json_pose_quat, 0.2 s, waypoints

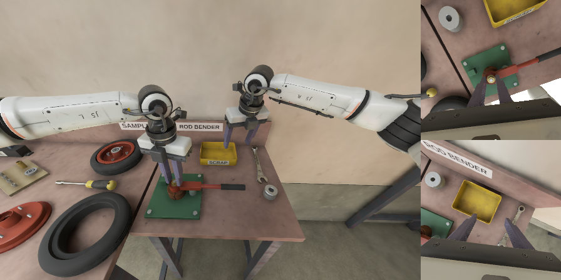R 575 -182 111, 26 3 -97, 11 -99 0, 82. L 454 60 82, 0 0 -100, -41 -91 0, 27. Base. Camera 156 -13 453, 79 -12 -60, -15 -99 0
{"right": {"position": [0.575, -0.182, 0.111], "rotation": [0.008, -0.990, -0.053, -0.130], "gripper": 0.082}, "left": {"position": [0.454, 0.060, 0.082], "rotation": [0.000, 0.978, -0.208, 0.001], "gripper": 0.027}, "base": [0.000, 0.000, 0.000]}

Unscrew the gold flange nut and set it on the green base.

{"right": {"position": [0.576, -0.182, 0.111]}, "left": {"rotation": [0.000, 0.978, -0.207, 0.002], "gripper": 0.000}}
